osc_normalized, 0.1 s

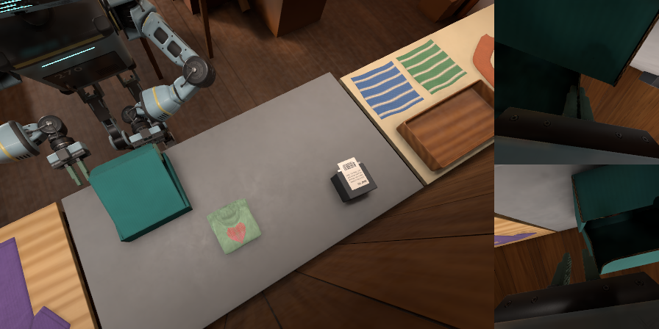R 500 -161 132, 96 4 -29, -4 100 2, 22. L 550 94 122, 100 6 -2, -7 98 -16, 3. Base. Camera 971 198 956, -28 19 -94, 49 87 2

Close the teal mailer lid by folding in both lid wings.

[0.000, -0.042, 0.025, -0.033, 0.071, 0.037, 0.65, 0.000, 0.000, 0.000, 0.000, 0.000, 0.000, 0.92, 0.000, 0.000, 0.000]
